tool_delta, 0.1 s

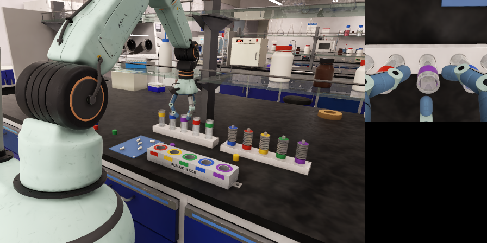R 16 286 961, 0 100 1, -42 -1 91, 46, tips 0 -31 147, 27 16 146, -27 16 146. Base. Camera 1205, 1 31 95, 100 -2 0

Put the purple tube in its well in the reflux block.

R500500515500500500495t500505500i496498500m504498500
